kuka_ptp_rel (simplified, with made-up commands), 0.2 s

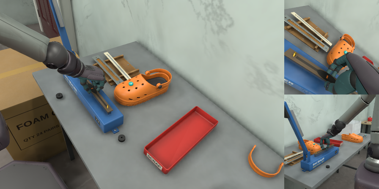R joints 48 9 29 126 30 9 -43, 461 -110 888, 3 0 -100, 99 -11 3, 17, tips 15 29 124, 24 61 126, 6 61 125, -10 41 58, -20 38 56. Torso joints 575. Camera 144 -644 1468, 54 47 -70, 73 -68 9

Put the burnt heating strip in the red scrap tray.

PTP_REL {A1 -0.44, A2 -0.85, A3 -0.65, A4 -0.36, A5 -0.56, A6 1.16, A7 0.82}
GRIP(1.8)
